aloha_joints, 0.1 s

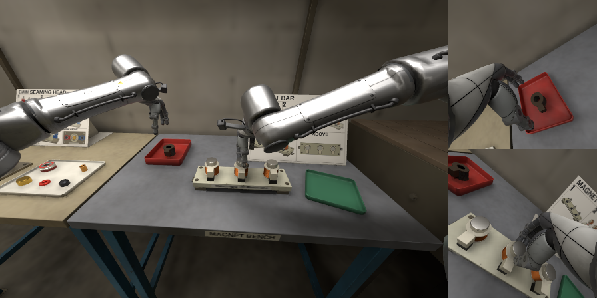R joints 122 69 -109 133 74 -69 104, 582 -177 97, -1 1 -100, 98 -21 -1, 29, tips 14 23 134, 26 69 135, 7 67 135, -11 47 60. L joints 95 44 -67 81 73 -77 50, 795 108 161, 0 0 -100, -99 14 0, 89, tips 10 2 134, 26 -104 135, 7 -104 135, -11 -44 71. Torso joints 525. Camera 143 -20 391, 86 -18 -48, -20 -98 0
[1.667, 0.776, -1.170, 1.406, 1.268, -1.343, 0.872, 0.86, 0.010, 0.002, 0.134, 0.026, -0.104, 0.135, 0.007, -0.104, 0.135, -0.011, -0.044, 0.071, 2.136, 1.207, -1.909, 2.327, 1.284, -1.201, 1.814, 0.28, 0.014, 0.023, 0.134, 0.026, 0.069, 0.135, 0.007, 0.067, 0.135, -0.011, 0.047, 0.060, 0.525]

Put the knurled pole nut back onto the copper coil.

[1.667, 0.774, -1.170, 1.401, 1.270, -1.343, 0.869, 0.86, 0.010, 0.001, 0.134, 0.026, -0.104, 0.135, 0.007, -0.104, 0.135, -0.011, -0.044, 0.071, 2.192, 1.047, -1.923, 2.250, 1.478, -1.444, 2.246, 0.14, 0.015, 0.053, 0.125, 0.023, 0.055, 0.130, 0.006, 0.060, 0.133, -0.011, 0.047, 0.060, 0.525]
